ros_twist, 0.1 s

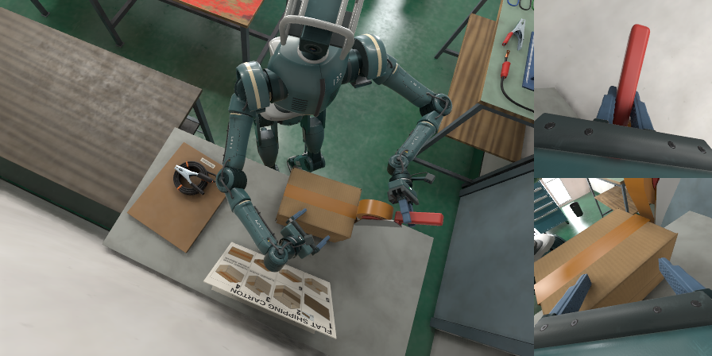R 535 -139 207, -32 81 -50, 93 36 -2, 108. L 621 112 332, 89 -38 26, -45 -62 64, 22. Base. Camera 615 -367 1162, -29 12 -95, 31 95 3

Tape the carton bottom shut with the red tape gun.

right_twist: {linear: {x: 0.000, y: 0.000, z: 0.000}, angular: {x: 0.00, y: 0.00, z: 0.00}}
right_gripper: {position: 0.108}
left_twist: {linear: {x: -0.016, y: -0.017, z: 0.015}, angular: {x: 0.12, y: -0.01, z: 0.02}}
left_gripper: {position: 0.000}
cmd_vel: {linear: {x: 0.000, y: 0.000}, angular: {z: 0.00}}
